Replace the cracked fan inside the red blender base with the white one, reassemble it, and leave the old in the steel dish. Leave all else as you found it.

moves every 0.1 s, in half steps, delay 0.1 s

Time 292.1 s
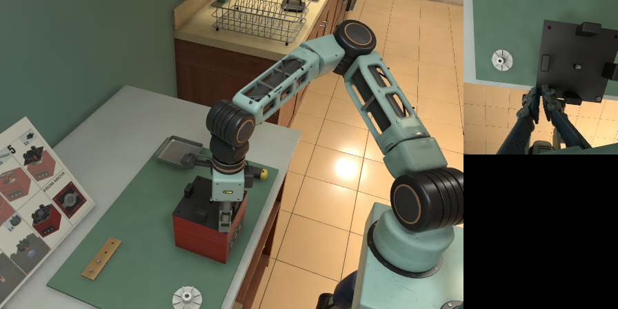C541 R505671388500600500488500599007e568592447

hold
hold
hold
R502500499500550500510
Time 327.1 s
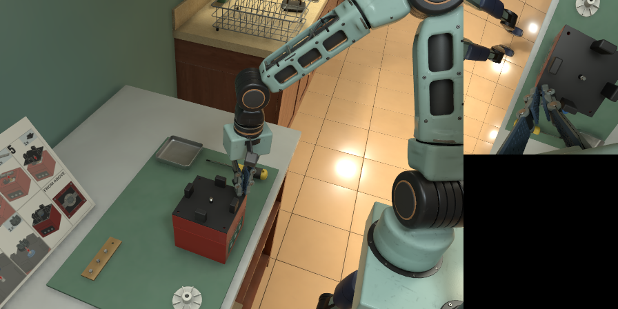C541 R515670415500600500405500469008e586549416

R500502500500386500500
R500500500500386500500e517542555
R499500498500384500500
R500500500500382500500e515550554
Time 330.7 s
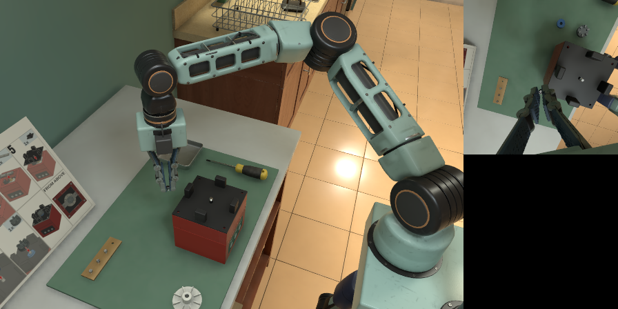C541 R468659405501600499599499512008e553583435

R390550476503580503500
R394574477501546502500
R404592479501516502500
R423614485
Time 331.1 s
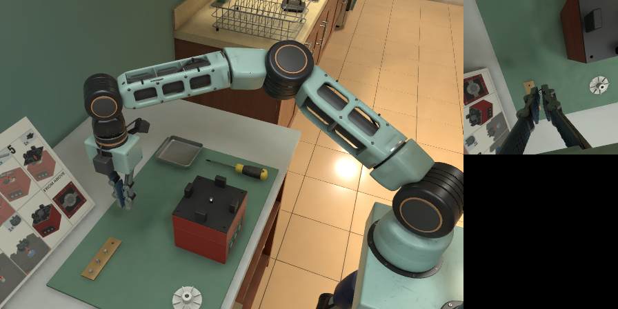C541 R447668400501600499594499465008e531592420

R444622489e455584466
R468608495e471570481
R487584499e487548494
R497554499
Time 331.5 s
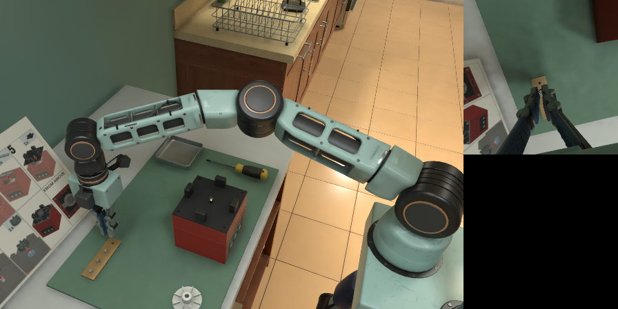C541 R434694397501600500593499463008e519609410

R500530500
R500512500
hold
hold
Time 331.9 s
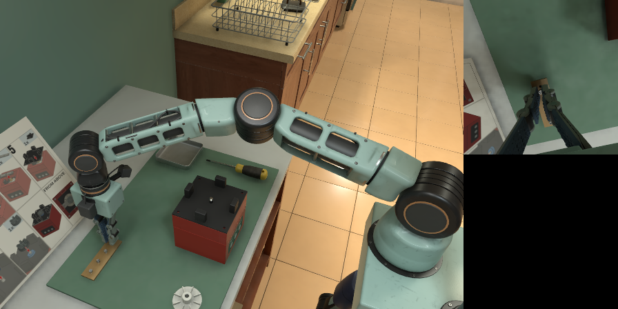C541 R433699397500600500593500464008e518613410

hold
R501502502
R502506506
R503508507
R501508504
R500508500
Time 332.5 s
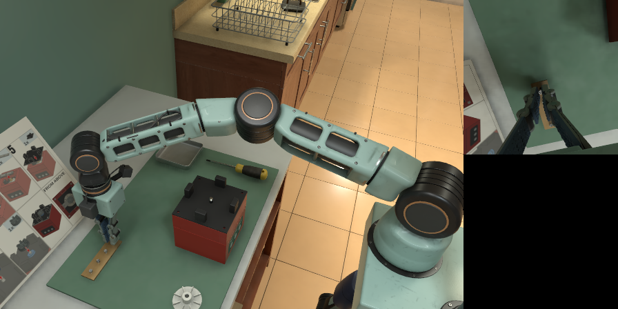C541 R434700398500600500593500464008e519614411

R500508500
R500506500
R500506500
R500506500
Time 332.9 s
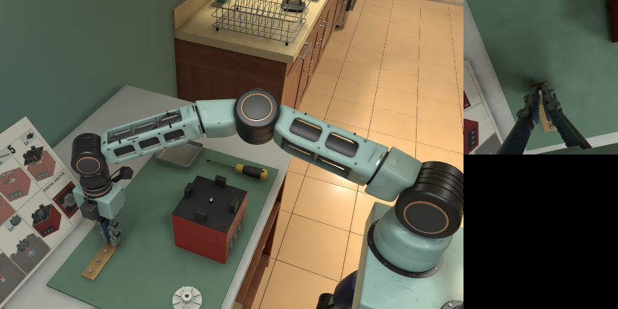C541 R434702398500600500593500464008e519614411

R500506500
R500506500
hold
R500500500
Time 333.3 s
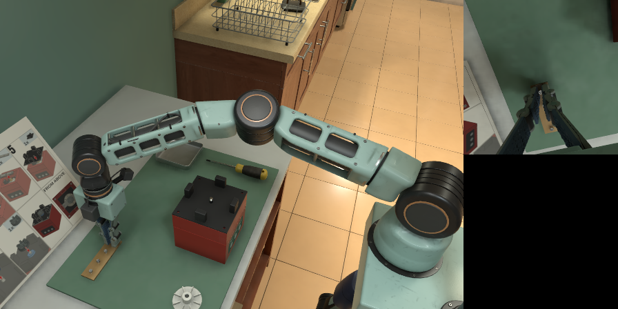C541 R434703398500600500593500464008e518615411

hold
hold
hold
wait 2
R500500500500500500510
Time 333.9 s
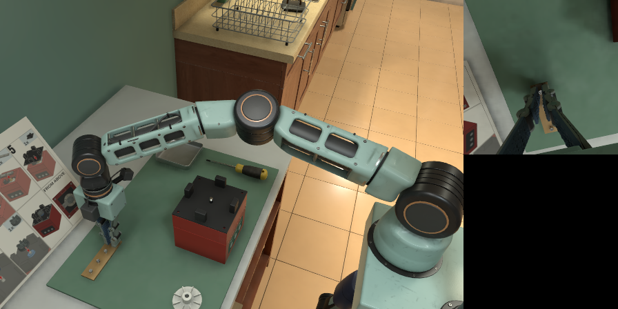C541 R434703398500600500593500464008e518615411

R500500500500500500508
hold
hold
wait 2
R500472500500500500540
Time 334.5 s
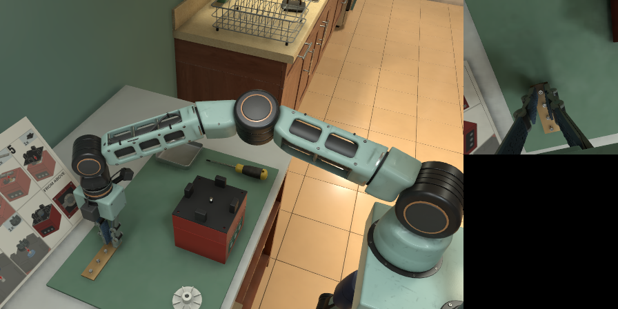C541 R434703398500600500593500464016e518615411

R507440502500500500540
R526408505500500500540
R549392509500500500540e546420542
R571394511500500500540e567416556
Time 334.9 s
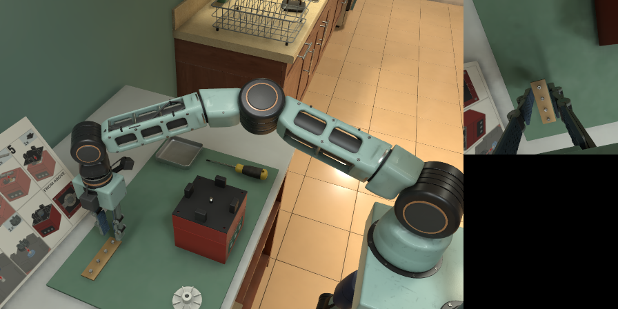C541 R435694398500600500593500464032e521606413

R591402514499500498540e581416559
R605420515499500498540e590420555
R614432518499500498540e599424551
R623444519499500496540e606432547
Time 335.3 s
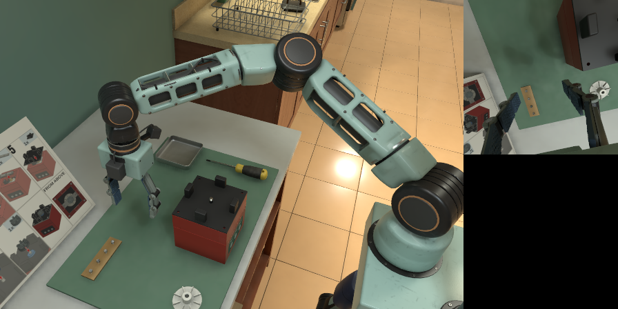C541 R455670401499600501593501464095e539588426

R625454518499500496529e609440537
R626468520e613448531
R619480518e608460522
R589494515
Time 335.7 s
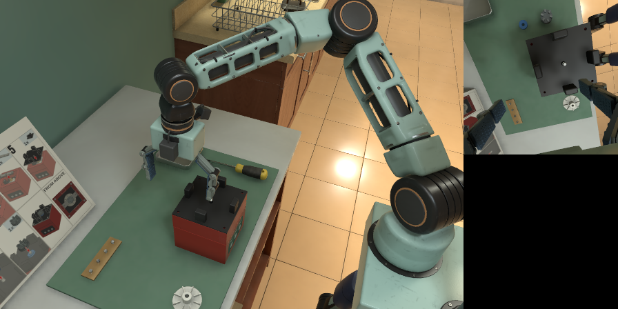C541 R482660405499600501593502464138e563573434

R557504508
R527510502
R511510502
hold
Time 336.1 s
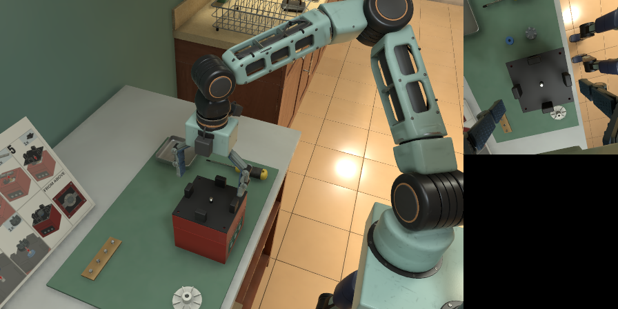C541 R496660407499600501593501464138e576569436

R500502500
hold
hold
R499516498
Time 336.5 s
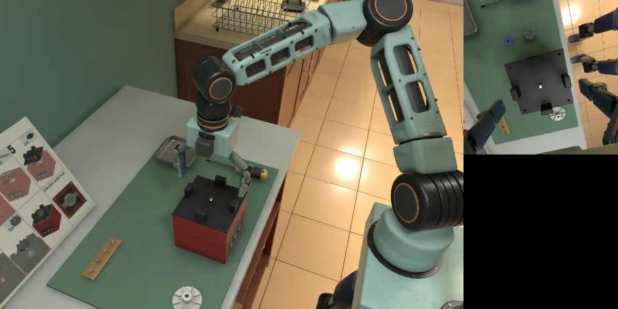C541 R497661407500600500593500464138e576570436

R499532498
R500540500
R501542502
R500536500e492516512
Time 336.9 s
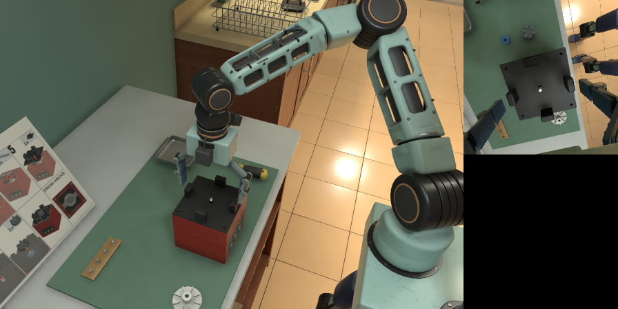C541 R496668407500600500593500464138e574571437

R500526500
R500518500
R500510500
hold
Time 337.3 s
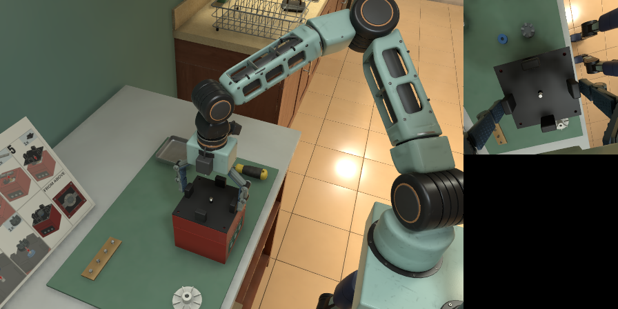C541 R496673407500600500593500464138e572574439

R500500500500502500500
R500500500500502500460
R500500500500500500460
R500500500500500500460
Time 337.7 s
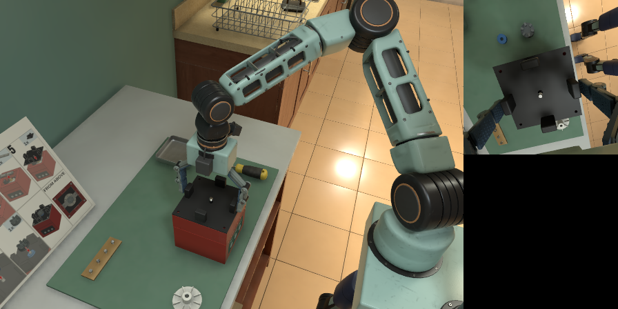C541 R496673407500600500593500463134e572574439

R500500500500500500460
R500500500500500500490
R500500500500500500490
R500500500500500500490
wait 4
R500478500
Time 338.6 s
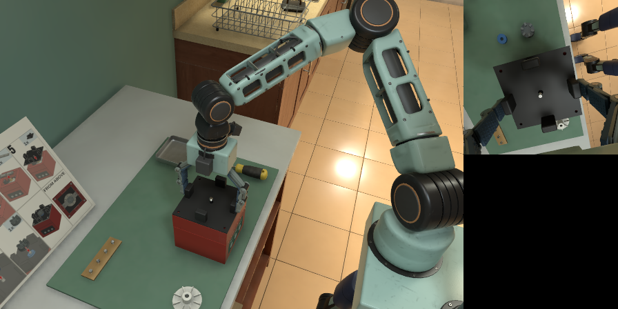C541 R496673407500600500593500463131e572574439

R494456502
R470444512
R437446525e467508493
R404466535e436530495
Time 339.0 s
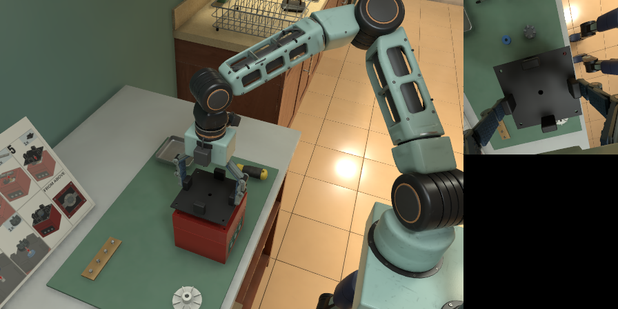C541 R494665408500600500593500463131e573572437

R386492542e415544490
R384526543501500502500e409556488
R389556541e411568485
R409586536e423576489
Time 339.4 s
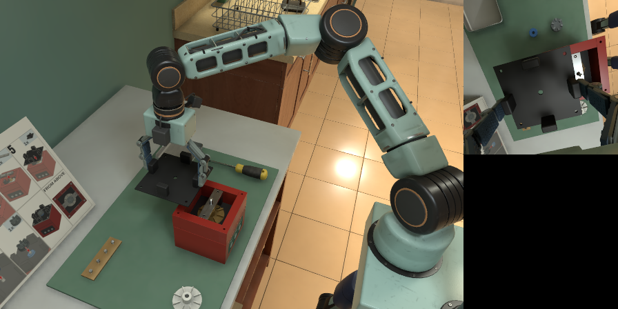C541 R471663417502600499593498463131e555581435

R429606528
R452620521
R468624512
R483604507e480560504
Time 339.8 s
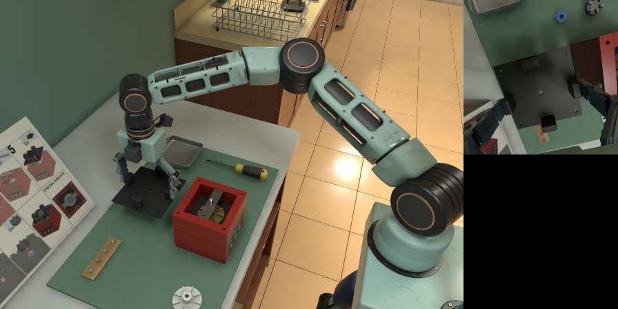C541 R456681423501600499593498463131e540598433

R493574503
R498544501
R500522500
R501508502
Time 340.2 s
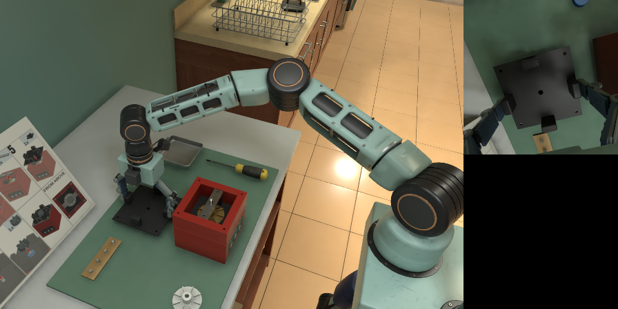C541 R453702424500600500593500463131e536608433

hold
hold
hold
R502500499
hold
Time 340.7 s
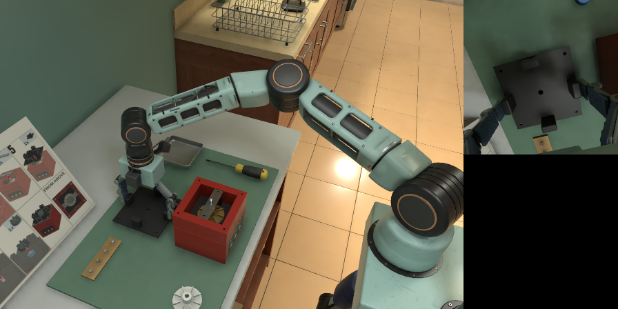C541 R453703424500600500593500463131e536609433

R500504500
R500508500
R500510500
R500508500
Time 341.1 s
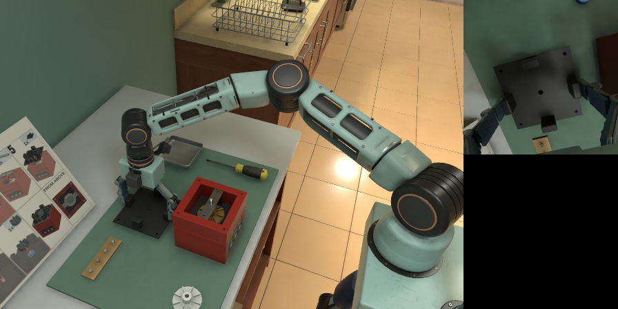C541 R453704424500600500593500463131e536609433

R499506498
R499504498
R500498500
hold
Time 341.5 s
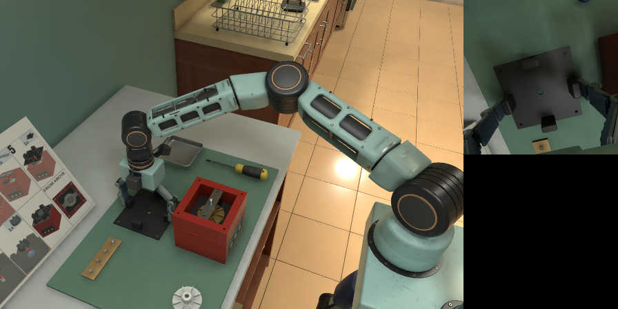C541 R453706424500600500593500463131e536610433

hold
hold
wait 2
R500500500500500500510
hold
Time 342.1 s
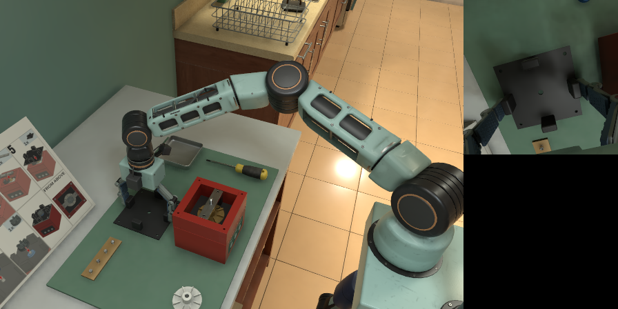C541 R453705424500600500593500463131e536609433

hold
hold
hold
hold
R500478500
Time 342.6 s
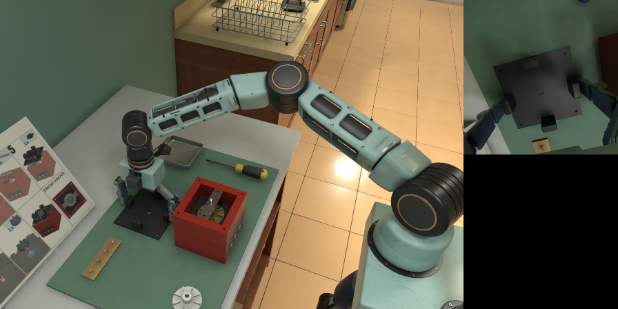C541 R453705424500600500593500463138e536609433

R500450500500500500460
R502420499500500500460
R507400497500500500460e519448499
R519382493500500500460e529438502
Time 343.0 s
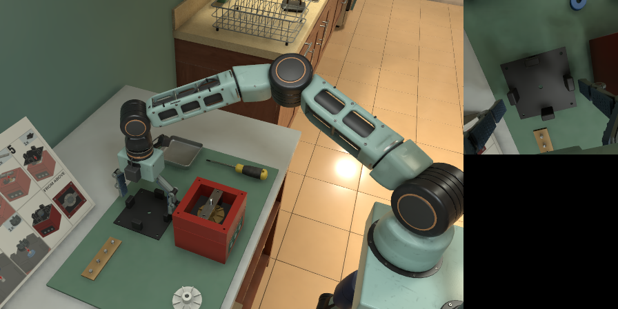C541 R453695424500600500593500463133e537603432

R534374487499500498460e539428500
R554382479499500498460e553422503
R575398471500500500460e570422509
R599426463499500498460e589424513
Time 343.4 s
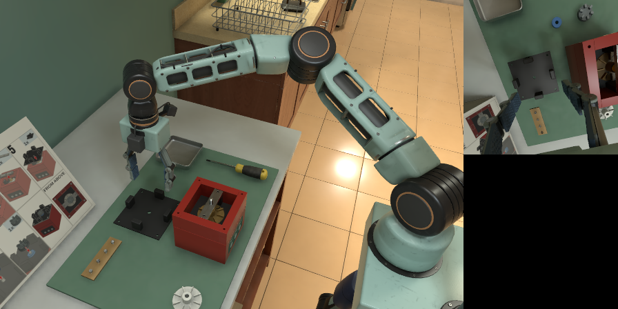C541 R460669421499600500593501463079e546588433

R616460457499500498472e593434513
R621494453e593448513
R612522456e579466510
R580534469
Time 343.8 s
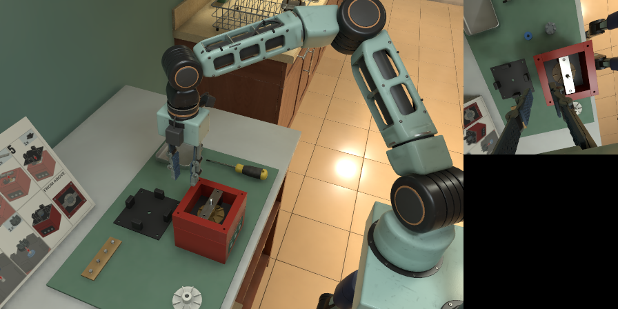C541 R481659413499600501593502463037e567573436

R548534481
R522526491
R509516496
hold
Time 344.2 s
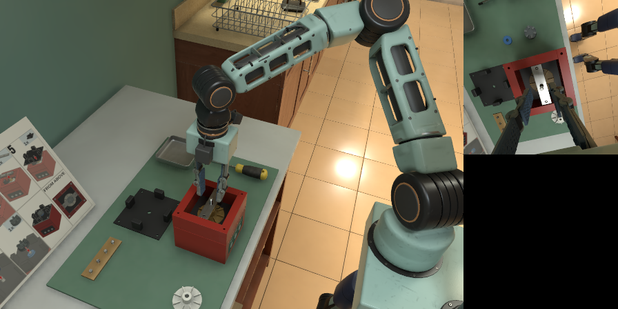C541 R496665407499600501593501463037e575570436

hold
hold
R500516500
R498532501
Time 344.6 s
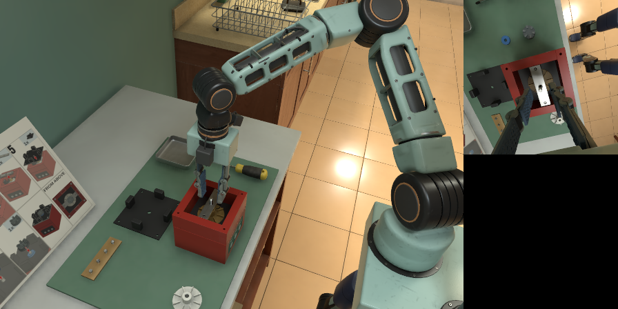C541 R497666407500600500593500463037e575570437

R497534499
R500526500
R502516499
R500508500
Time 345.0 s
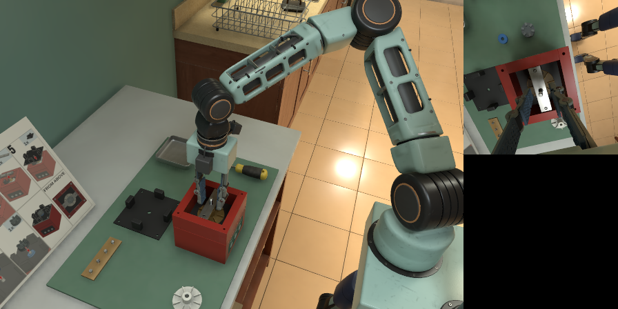C541 R496673407500600500593500463037e572572438

R500504500
hold
hold
R498500501500500500464
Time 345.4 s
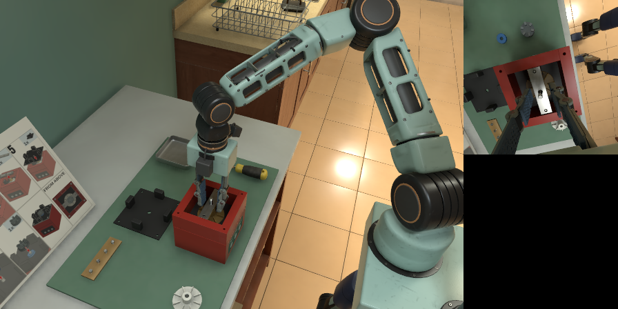C541 R496674407500600500593500463037e572573438

hold
R500500500
hold
hold
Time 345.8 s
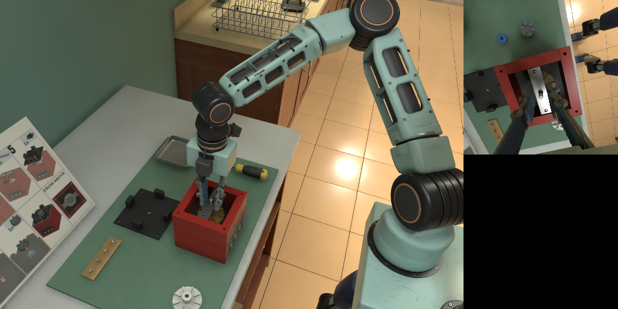C541 R496674407500600500593500463024e572573438

hold
hold
hold
R500478500e507498502
R500454500
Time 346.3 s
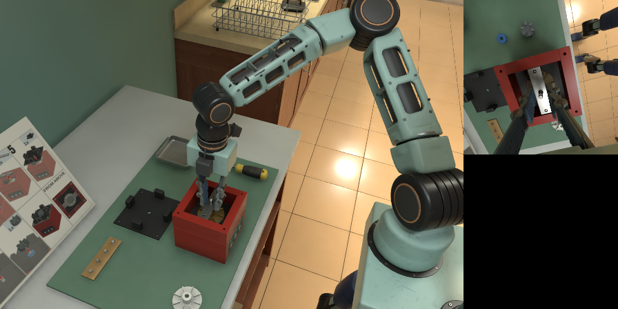C541 R496674407500600500593500463024e572573438

R500434500
R499418498
R493396494e515470479
R487380488e507470474
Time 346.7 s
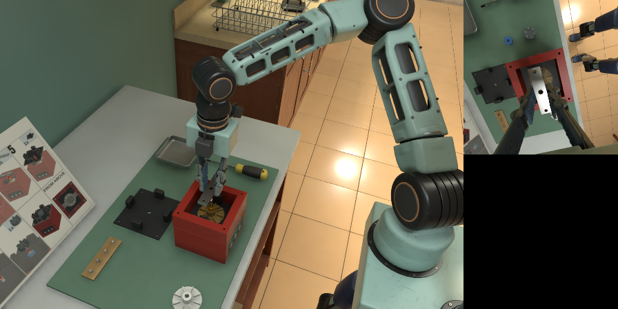C541 R496658407500600500593501463024e576568435

R477378479e491470467
R464386469
R446416455
R433454443
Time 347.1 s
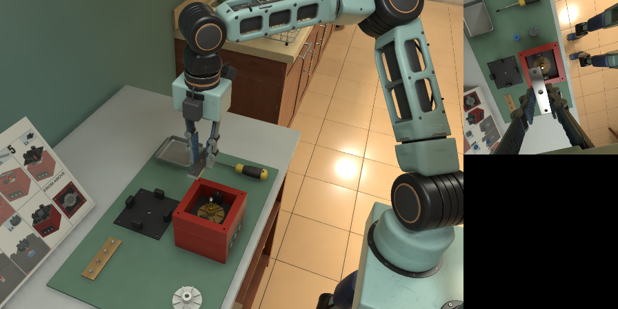C541 R491635403500600500593500463024e575562429

R427512438
R431564443e418534487
R444598455e429546500
R458616465e441548504
